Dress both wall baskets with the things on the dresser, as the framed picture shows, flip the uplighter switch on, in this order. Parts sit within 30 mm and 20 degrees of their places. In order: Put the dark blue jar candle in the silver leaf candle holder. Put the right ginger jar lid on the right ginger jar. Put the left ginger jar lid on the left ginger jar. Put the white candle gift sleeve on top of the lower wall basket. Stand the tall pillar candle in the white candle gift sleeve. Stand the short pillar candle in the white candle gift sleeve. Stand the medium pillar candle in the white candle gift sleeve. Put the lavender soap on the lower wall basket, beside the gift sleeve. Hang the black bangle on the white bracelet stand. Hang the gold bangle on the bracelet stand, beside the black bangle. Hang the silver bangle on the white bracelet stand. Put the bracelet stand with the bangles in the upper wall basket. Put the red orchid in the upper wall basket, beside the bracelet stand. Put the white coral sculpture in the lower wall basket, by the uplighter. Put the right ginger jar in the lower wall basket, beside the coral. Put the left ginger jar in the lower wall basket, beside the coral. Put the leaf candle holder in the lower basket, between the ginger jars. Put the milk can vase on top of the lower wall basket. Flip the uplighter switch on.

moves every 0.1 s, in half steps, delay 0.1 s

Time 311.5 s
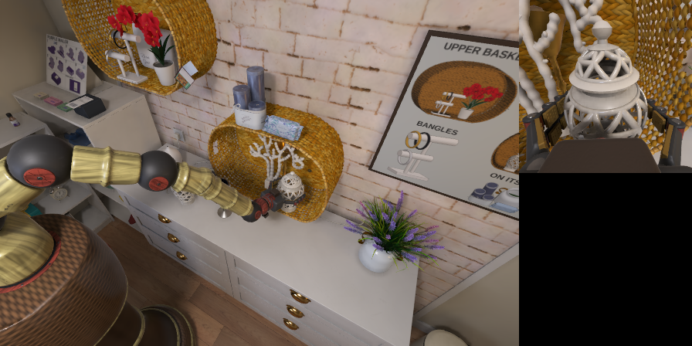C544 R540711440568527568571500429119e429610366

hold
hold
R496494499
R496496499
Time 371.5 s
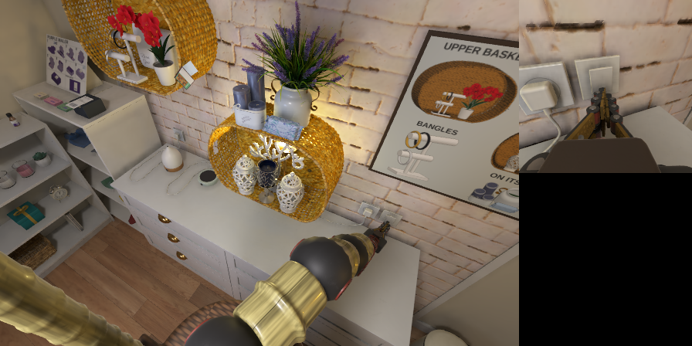C544 R653751413572525565567500426000e558649326

R447466450500500500540
R438456438500500500540
R439450434500500500540
R439446434500500500540
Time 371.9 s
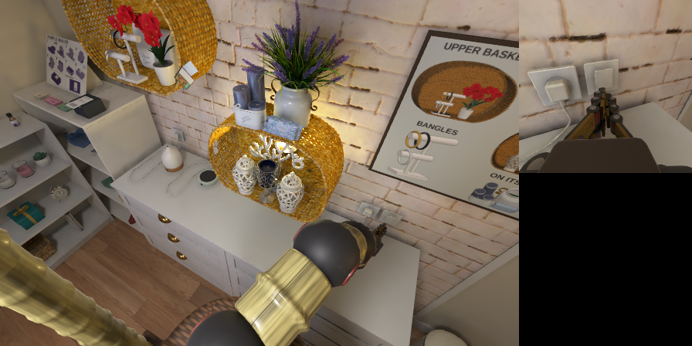C544 R644745405571526565567500426000e558634326

R439446434500500500540
R444448439501500498540
R450454447501500498540
R460464458501500498540
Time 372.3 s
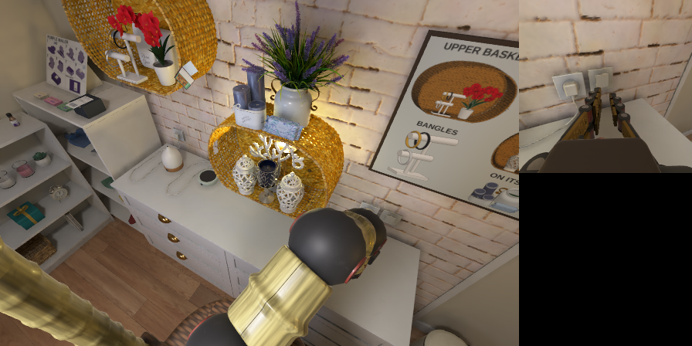C544 R632735392571526565567500426021e557617323

R473472470500500500540
R484486483500500500540
R495492495501500498540
R497498497501500498533
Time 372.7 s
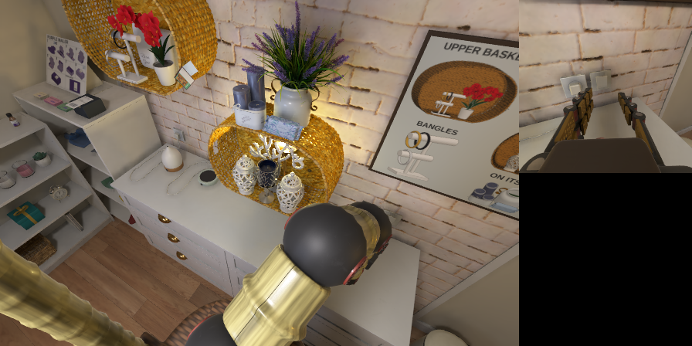C544 R627729386571526565567500426057e556610321

hold
hold
hold
hold
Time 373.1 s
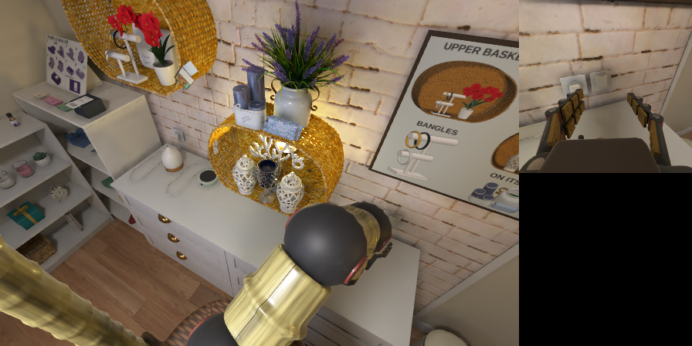C544 R627730386571526565567500426090e556610321

hold
R498496499
hold
hold
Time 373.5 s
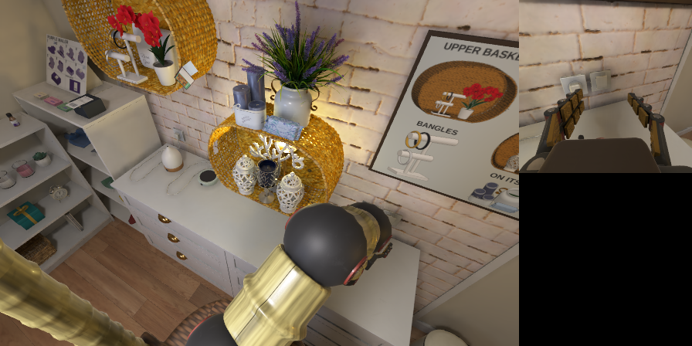C544 R627730385571526565567500426090e556610321

hold
hold
hold
hold
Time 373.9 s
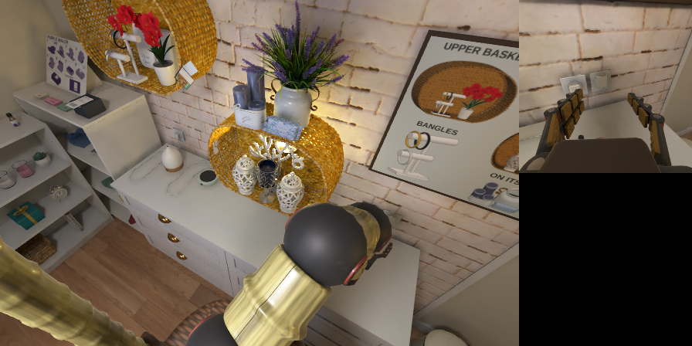C544 R627730385571526565567500426090e556610321

done
